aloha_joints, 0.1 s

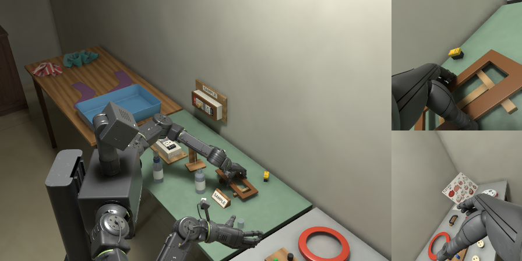R joints 57 76 -34 139 49 -64 134, 495 -212 405, 58 72 -37, 75 -65 -9, 81, tips 13 -10 103, 18 89 104, 3 90 105, -11 90 102, -24 88 86. L joints 50 72 -74 99 32 -54 80, 519 429 34, 5 0 -100, -86 -51 -4, 81, tips 14 12 103, 17 -88 104, 3 -87 105, -11 -86 102, -23 -82 89. Torso joints 708. Base. Camera 384 -1130 1378, -3 83 -56, 100 1 -4
[0.867, 1.257, -1.292, 1.732, 0.567, -0.944, 1.399, 1.00, 0.014, 0.012, 0.103, 0.017, -0.088, 0.104, 0.003, -0.087, 0.105, -0.011, -0.086, 0.102, -0.023, -0.082, 0.089, 0.991, 1.319, -0.599, 2.425, 0.861, -1.125, 2.332, 1.00, 0.013, -0.010, 0.103, 0.018, 0.089, 0.104, 0.003, 0.090, 0.105, -0.011, 0.090, 0.102, -0.024, 0.088, 0.086, 0.708, 0.000, 0.000, 0.000]

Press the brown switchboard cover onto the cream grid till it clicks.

[0.933, 1.323, -1.243, 1.821, 0.669, -1.028, 1.322, 0.89, 0.012, -0.006, 0.105, 0.017, -0.080, 0.106, 0.004, -0.081, 0.105, -0.011, -0.083, 0.103, -0.024, -0.083, 0.089, 0.991, 1.321, -0.598, 2.426, 0.862, -1.124, 2.334, 1.00, 0.013, -0.010, 0.103, 0.018, 0.089, 0.104, 0.003, 0.090, 0.105, -0.011, 0.090, 0.102, -0.024, 0.088, 0.086, 0.708, 0.000, 0.000, 0.000]
